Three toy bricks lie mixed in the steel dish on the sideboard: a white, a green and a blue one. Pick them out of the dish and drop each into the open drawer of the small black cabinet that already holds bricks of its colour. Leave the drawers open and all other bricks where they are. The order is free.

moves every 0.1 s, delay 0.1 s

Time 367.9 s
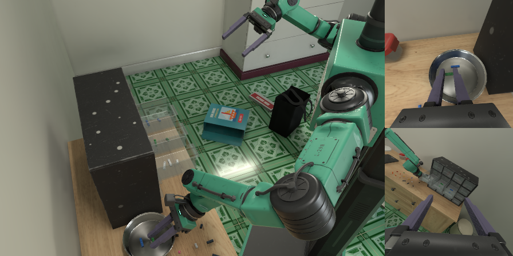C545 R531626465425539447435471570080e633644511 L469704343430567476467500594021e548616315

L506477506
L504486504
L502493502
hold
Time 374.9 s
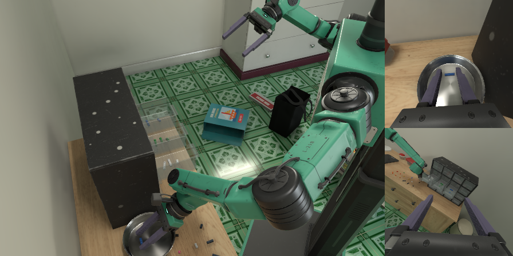C545 R531626465425539447435471570080e634644511 L460712344431567473465501593036e539621323

L499507500501500501500
L500506499
L501503500500500500500
hold
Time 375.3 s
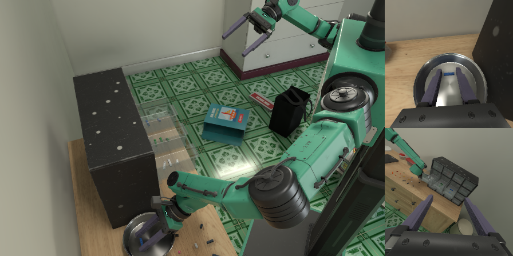C545 R531626465425539447435471570080e633644511 L459714344430567474464500593036e538622324

L501501500
L501501500500500500465
L501501500
hold
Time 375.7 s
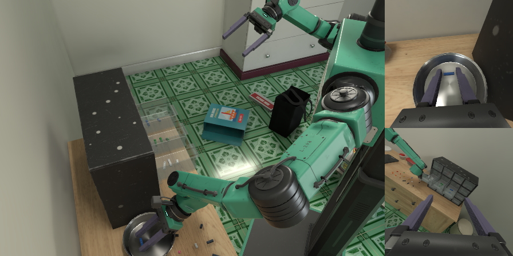C545 R531626465425539447435471570080e633644511 L459714344430566473464500593034e538623324

hold
L501500500
L502496500
L503489500
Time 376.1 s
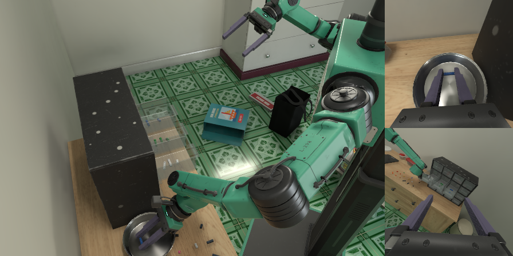C545 R531627465425539447435471570080e633644511 L459714344430567474465500593028e538622324

L504479501
L507472503
L509468505
L509469505
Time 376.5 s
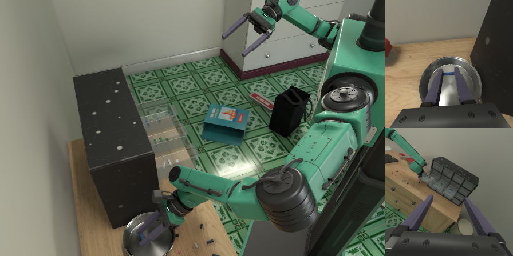C545 R531626465425539447435471570080e634644511 L462703346430567474465500594028e543618319

L507477504
L505486503
L502493502
hold
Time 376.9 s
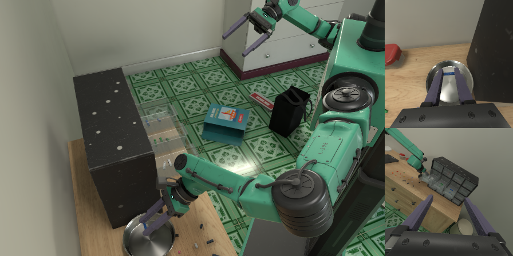C545 R531626465425539447435471570080e633644511 L464696347430567474465500593028e546616317

L501499500
hold
hold
hold
L506493503
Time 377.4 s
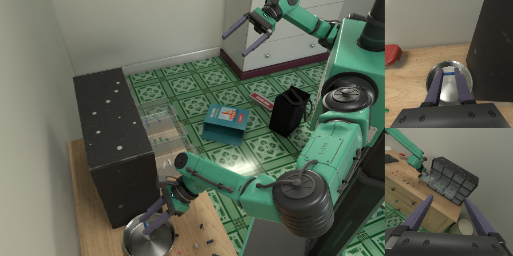C545 R531626465425539447435471570080e633644511 L464696347430567474465500593028e546616317

L512485507
L520474511500501501500
L527465515499502501500
L531460517499502501500
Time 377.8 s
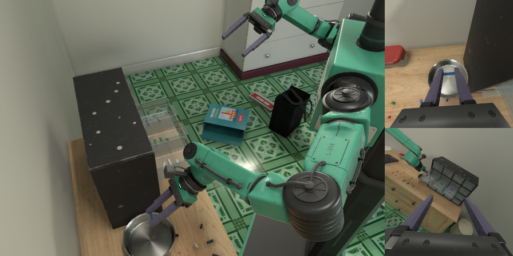C545 R531626465425539447435471570080e633644511 L472685352429566475466500594028e551613313

L532459519
L530459521500501501500
L527460524500502501500
L521463532
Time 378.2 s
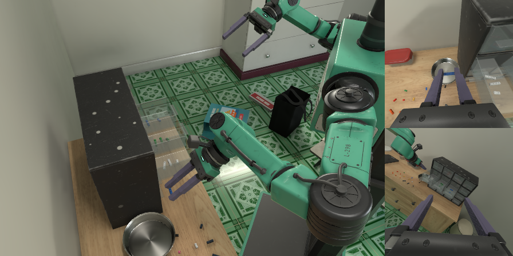C545 R531626465425539447435471570080e633644511 L486665363428565477469499595028e557611311

L513468540
L502476546499500499500
L492484550e446500542
L486490552501499499500e451498548
